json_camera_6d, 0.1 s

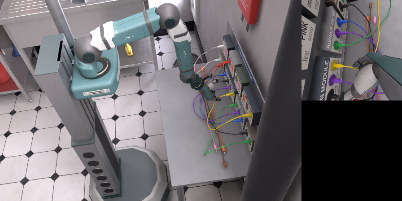R 352 -56 1591, 75 -24 62, 12 97 22, 65, tips 15 -8 124, 15 101 125, 6 44 74. Camera 1359, -13 -63 -76
{"arm": {"position": [0.352, -0.056, 1.591], "rotation": [0.655, 0.088, -0.751, 0.124, 0.968, 0.220], "gripper": 0.065, "thumb": [0.015, -0.008, 0.124], "index": [0.015, 0.101, 0.125], "middle": [0.006, 0.044, 0.074]}}

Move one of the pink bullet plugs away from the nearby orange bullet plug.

{"arm": {"position": [0.348, -0.054, 1.588], "rotation": [0.651, 0.093, -0.754, 0.118, 0.968, 0.222], "gripper": 0.065, "thumb": [0.015, -0.007, 0.124], "index": [0.015, 0.101, 0.125], "middle": [0.006, 0.044, 0.074]}}
